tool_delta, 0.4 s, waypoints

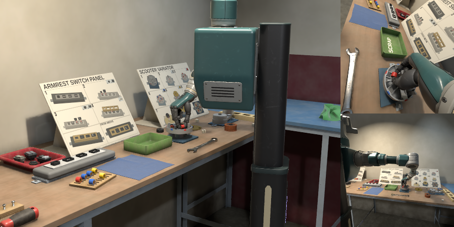R 50 451 1898, 6 99 -15, -92 -1 -39, 2, tips 15 35 124, 16 59 126, 7 44 66, -10 42 59, -21 41 53. Base. Camera 515, 0 21 98, 100 0 0

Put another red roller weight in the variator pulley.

R499501502500500501499t501508498i501492497m500500498r500500499l500500499
